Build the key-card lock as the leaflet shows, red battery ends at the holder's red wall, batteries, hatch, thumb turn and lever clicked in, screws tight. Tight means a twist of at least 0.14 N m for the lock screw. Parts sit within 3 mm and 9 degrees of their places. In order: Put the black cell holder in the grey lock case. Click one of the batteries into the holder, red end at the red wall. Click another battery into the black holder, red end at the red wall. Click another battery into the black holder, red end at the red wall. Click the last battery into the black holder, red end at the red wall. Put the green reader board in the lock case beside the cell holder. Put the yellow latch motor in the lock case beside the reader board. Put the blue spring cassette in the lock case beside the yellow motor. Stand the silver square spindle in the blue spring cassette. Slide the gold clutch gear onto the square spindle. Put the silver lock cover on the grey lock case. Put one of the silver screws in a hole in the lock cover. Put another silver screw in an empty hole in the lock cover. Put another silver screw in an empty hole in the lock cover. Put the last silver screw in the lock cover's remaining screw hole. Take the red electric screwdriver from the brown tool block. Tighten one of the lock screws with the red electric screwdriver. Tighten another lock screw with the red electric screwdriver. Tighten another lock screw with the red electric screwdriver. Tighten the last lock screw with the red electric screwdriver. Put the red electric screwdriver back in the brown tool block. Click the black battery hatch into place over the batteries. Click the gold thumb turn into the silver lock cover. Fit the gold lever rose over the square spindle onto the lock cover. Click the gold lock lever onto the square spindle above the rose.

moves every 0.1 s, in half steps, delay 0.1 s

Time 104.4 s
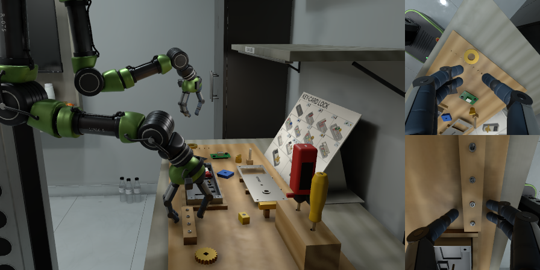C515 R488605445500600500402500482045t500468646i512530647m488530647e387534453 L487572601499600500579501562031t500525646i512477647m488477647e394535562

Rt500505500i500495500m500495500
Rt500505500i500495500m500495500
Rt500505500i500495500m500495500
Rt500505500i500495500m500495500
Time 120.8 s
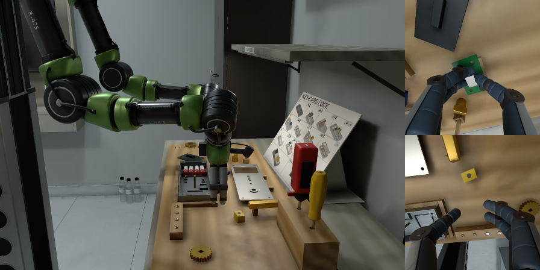C515 R507591444500600501501501400039t500471646i512527647m488527647e423531445 L512603567500600500537500593004t500512644i512495645m488486647e420530559

L489476476
L478456449
L465450411498502500500
L454462384t500491497i500504499m500511496
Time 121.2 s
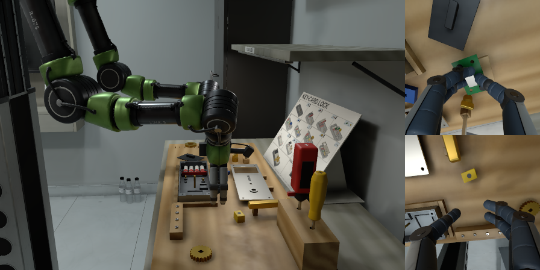C515 R507591444500600501501501400039t500471646i512527647m488527647e423531445 L509598560501600500537500593004t500512644i512495645m488486647e417531557

L446478364t500489496i500505498m500512495
L445486356498502500500t500488494i500506497m500514494
L443492354t500487494i500507497
L443496354m500515494
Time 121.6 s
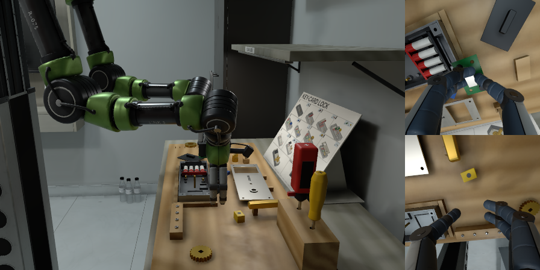C515 R507591444500600501501501400039t500471646i512527647m488527647e423531445 L501595539501600499538500592003t500511644i512496645m488486647e413532554

L447498359498502502500
L450504369
L457518392496502502500
L468528419
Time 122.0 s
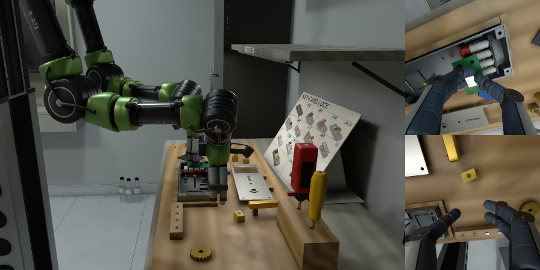C515 R507591444500600501501501400039t500471646i512527647m488527647e423531445 L493595515501600499539501592003t500511644i512496645m488486647e413531548

L481526455
hold
hold
L498500502
